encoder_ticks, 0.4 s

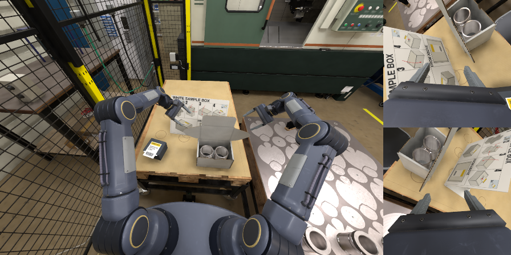R joints 23 56 9 42 12 85 34, 629 -298 387, 5 62 -78, 79 45 42, 85. L joints -1 53 -4 60 24 66 41, 631 98 388, 5 -63 -78, -78 46 -42, 86. Torso joints 349. Base. Head 5 48. Camera 52 6 952, 66 6 -75, 9 -100 0
2305,2683,2147,2528,2179,3014,2435,85,2040,2652,2005,2732,2325,2800,2510,86,349,0,0,2048,2104,2595

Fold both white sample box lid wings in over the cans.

2304,2684,2147,2571,2180,2970,2427,85,2035,2668,2009,2754,2329,2764,2502,86,349,0,0,2048,2103,2595
